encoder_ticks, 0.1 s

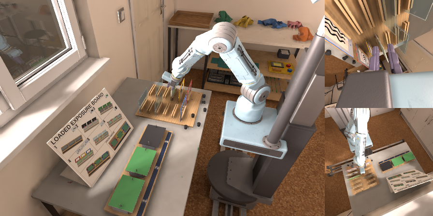R joints -43 35 -53 125 -116 -24 48, 520 -17 912, 32 -17 -93, 94 -5 33, 18. Torso joints 490. Base. Camera 238 1016 1665, 24 -72 -65, -95 -31 -1
1561,2451,1447,3475,730,1778,2591,18,490,0,0,2048

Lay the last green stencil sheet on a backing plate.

1705,2482,1452,3385,693,1585,2608,18,490,0,0,2048
